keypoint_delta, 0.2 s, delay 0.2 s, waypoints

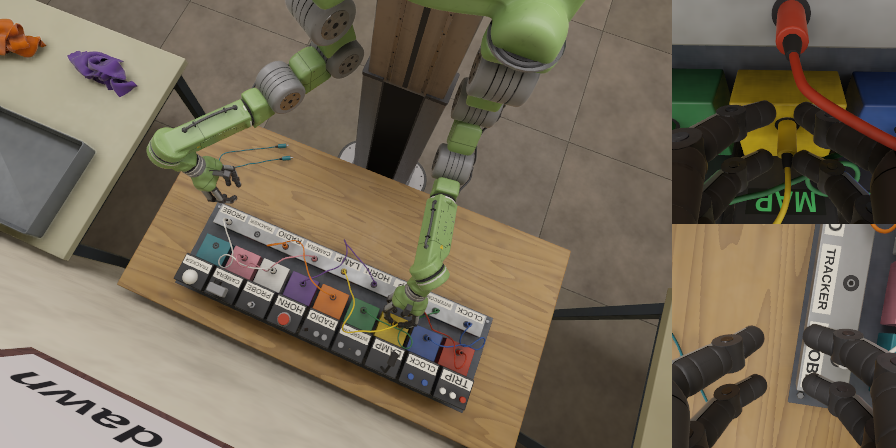R -310 1069 375, 34 94 -8, -23 0 -97, 24, tips 18 -20 147, 18 20 147, -18 20 147, -18 -20 147. L 179 1161 17, -18 90 -41, 91 0 -41, 11, tips 18 13 147, 18 -13 147, -18 -15 147, -18 14 147. Base. Camera 1237, 0 97 25, 100 0 0

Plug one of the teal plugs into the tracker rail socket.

R500500499499500497501500505t500500500i500500500m500500500r500500500 L512465526513499495488500506t500506500i500494500m500495500r500507500 B500500500
